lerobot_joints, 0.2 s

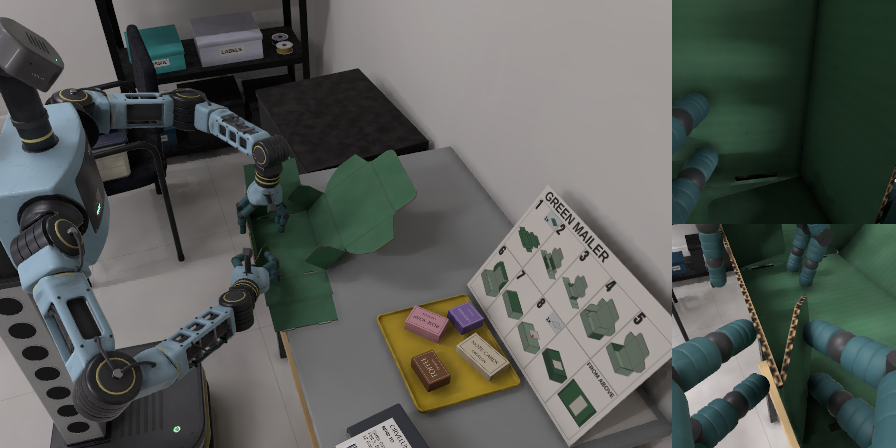R joints 30 64 -60 112 136 -25 4, 441 -84 818, 30 90 -31, 95 -32 0, 25, tips 19 -23 130, 19 18 128, -19 23 130, -19 -17 129. L joints 74 21 -80 81 85 -97 62, 462 62 807, -21 -1 -98, -98 -4 21, 82, tips 19 48 131, 19 -50 131, -19 -50 131, -19 48 131. Torso joints 605. Base. Camera 406 -1099 1815, 16 73 -66, 97 -23 -2
{"right_j1.pos": 30.2, "right_j2.pos": 64.3, "right_j3.pos": -60.3, "right_j4.pos": 112.4, "right_j5.pos": 136.5, "right_j6.pos": -24.9, "right_j7.pos": 4.4, "right_grip.pos": 22, "right_thumb_x.pos": 18.7, "right_thumb_y.pos": -22.7, "right_thumb_z.pos": 129.8, "right_index_x.pos": 18.6, "right_index_y.pos": 18.4, "right_index_z.pos": 128.5, "right_middle_x.pos": -18.6, "right_middle_y.pos": 22.5, "right_middle_z.pos": 129.6, "right_ring_x.pos": -18.6, "right_ring_y.pos": -17.0, "right_ring_z.pos": 128.6, "left_j1.pos": 73.7, "left_j2.pos": 21.4, "left_j3.pos": -80.1, "left_j4.pos": 81.4, "left_j5.pos": 85.1, "left_j6.pos": -97.2, "left_j7.pos": 61.8, "left_grip.pos": 73, "left_thumb_x.pos": 18.7, "left_thumb_y.pos": 47.6, "left_thumb_z.pos": 130.8, "left_index_x.pos": 18.6, "left_index_y.pos": -50.1, "left_index_z.pos": 130.9, "left_middle_x.pos": -18.6, "left_middle_y.pos": -50.2, "left_middle_z.pos": 130.9, "left_ring_x.pos": -18.6, "left_ring_y.pos": 47.9, "left_ring_z.pos": 131.2, "t1.pos": 605.2, "forward.pos": 0.0, "left.pos": 0.0, "turn_left.pos": 0.0}

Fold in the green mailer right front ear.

{"right_j1.pos": 28.7, "right_j2.pos": 66.1, "right_j3.pos": -60.5, "right_j4.pos": 115.5, "right_j5.pos": 136.0, "right_j6.pos": -18.5, "right_j7.pos": 6.0, "right_grip.pos": 46, "right_thumb_x.pos": 18.7, "right_thumb_y.pos": -34.5, "right_thumb_z.pos": 130.6, "right_index_x.pos": 18.6, "right_index_y.pos": 35.8, "right_index_z.pos": 130.9, "right_middle_x.pos": -18.6, "right_middle_y.pos": 29.7, "right_middle_z.pos": 130.3, "right_ring_x.pos": -18.6, "right_ring_y.pos": -29.3, "right_ring_z.pos": 130.5, "left_j1.pos": 73.2, "left_j2.pos": 20.9, "left_j3.pos": -80.3, "left_j4.pos": 79.9, "left_j5.pos": 85.7, "left_j6.pos": -97.3, "left_j7.pos": 60.9, "left_grip.pos": 76, "left_thumb_x.pos": 18.8, "left_thumb_y.pos": 47.7, "left_thumb_z.pos": 130.7, "left_index_x.pos": 18.6, "left_index_y.pos": -53.1, "left_index_z.pos": 130.9, "left_middle_x.pos": -18.6, "left_middle_y.pos": -45.4, "left_middle_z.pos": 131.9, "left_ring_x.pos": -18.6, "left_ring_y.pos": 48.2, "left_ring_z.pos": 131.2, "t1.pos": 604.8, "forward.pos": -0.2, "left.pos": 0.1, "turn_left.pos": 0.0}
